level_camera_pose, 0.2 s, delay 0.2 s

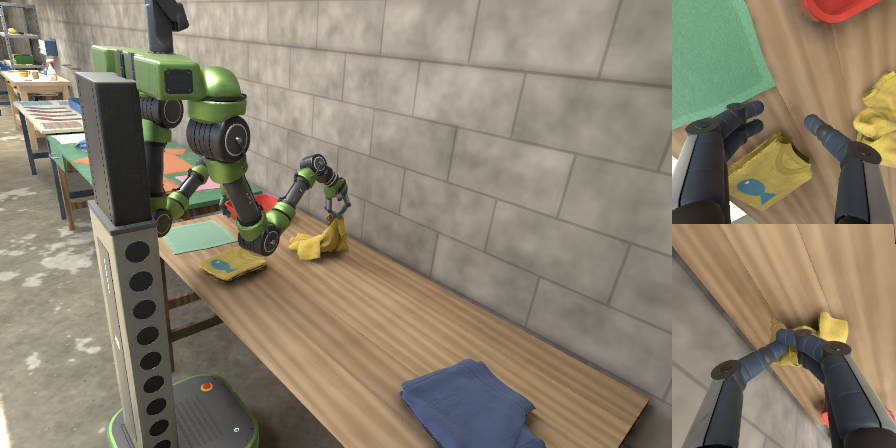R 54 620 1538, 17 97 14, -94 20 -27, 0, tips 0 -4 141, 12 0 142, -12 8 145. L -375 701 1698, 13 99 11, 98 -15 16, 45, tips 0 31 146, 12 -30 147, -12 -30 147. Base. Camera 850, 3 39 92, 100 -7 0
R513655634517597514406520473000t500500500i500500500m500500500 L406675674513599511598485516045t500500500i500500500m500500500 B500500500

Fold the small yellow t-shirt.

R519639626525594522404527492000t500517489i500489494m500482491 L406675674513598511598485516044i500499500m500499500
